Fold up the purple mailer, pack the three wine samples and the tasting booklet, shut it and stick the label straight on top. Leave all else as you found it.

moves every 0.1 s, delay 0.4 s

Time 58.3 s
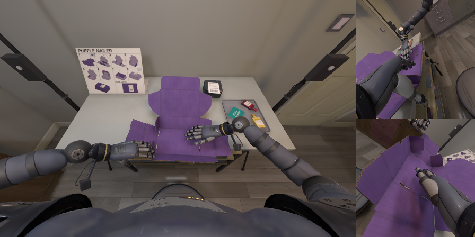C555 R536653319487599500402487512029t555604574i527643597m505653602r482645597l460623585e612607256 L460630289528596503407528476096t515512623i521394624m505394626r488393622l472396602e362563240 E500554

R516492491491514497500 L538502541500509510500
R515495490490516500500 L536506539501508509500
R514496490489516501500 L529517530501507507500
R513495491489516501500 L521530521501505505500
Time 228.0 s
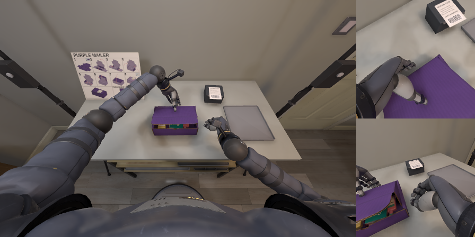C555 R536625329449573546561492579000t515539624i521555625m504552626r488556621l472555609e608613243 L497630363529581450483452414094t514508624i521399626m504399625r488398622l472400604e427588307 E500554

R476490485509502483500t503521491i499488495m500494497 L500506497512500499500
R476491487508499484500t501510496i499493497m500498499 L500505498508501499500
R476494490506496486500t501500500i500498499m501501500 L500503499
R478498495504492489500t500499500
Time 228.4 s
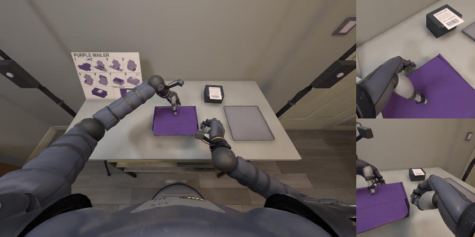C555 R528620324467577555555469577000t515544623i521552625m504549625r488551621l472553609e601619245 L498633362530590468483472405094t515508624i521399626m504399625r488398622l472400604e420593302 E500554

R480501499502488491500i500498500e501498512
R481503501500484493500e509494515
R481504503499482494500t500501499i500498499e512491515 Lt499498501
R482504504498483495500e512491515
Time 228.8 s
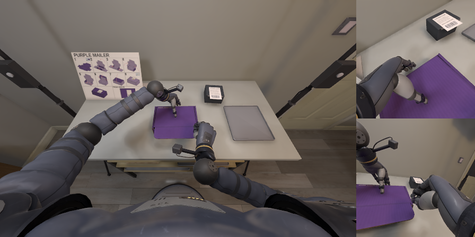C555 R518617319482576563543449574000t515544623i521553626m504550625r488551621l472553609e588625248 L498634362530592476482481403093t515507624i521399626m504399625r488398622l472400604e417596299 E500554

R483504504498484495500
R484504504498484495500
R484503504498485496500t500502500
R484503504498485496500 Lt499499500
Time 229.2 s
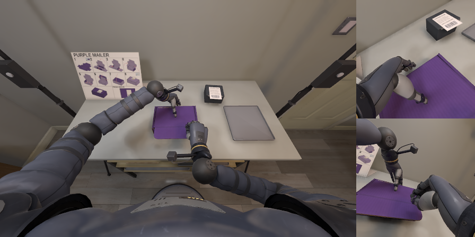C555 R509618319476578558520445581000t515542623i521553626m504550625r488551621l472553609e590624253 L498634362530592476482481404093t515507625i521399626m504399625r488398622l472400604e416596298 E500554

R486504503499486496500 L500501500501500500500
R491502502499491497500
hold
Ri500497499
